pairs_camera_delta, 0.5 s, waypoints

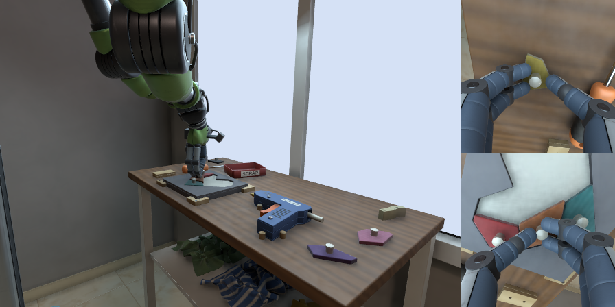R -101 58 842, -3 99 16, -30 14 -94, 5, tips 0 -10 145, 12 12 146, -12 11 147. L -140 29 1080, -3 98 21, 64 18 -74, 16, tips 0 17 146, 12 -16 147, -12 -16 147. Base. Camera 261, 1 -98 -19

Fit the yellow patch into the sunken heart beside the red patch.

R: position x=-5 y=+3 z=+3 rotation rx=+0.0 ry=+0.1 rz=+0.0 grip=-4 thumb thumb_x=+0 thumb_y=+2 thumb_z=-1 index index_x=+0 index_y=-3 index_z=+0 middle middle_x=+0 middle_y=-2 middle_z=+0 | L: position x=+0 y=+1 z=+0 rotation rx=+0.0 ry=-0.7 rz=-0.2 grip=-6 thumb thumb_x=+0 thumb_y=-5 thumb_z=+0 index index_x=+0 index_y=+4 index_z=+0 middle middle_x=+0 middle_y=+4 middle_z=+0 | base forward=+0 left=+0 turn_left=+0.0
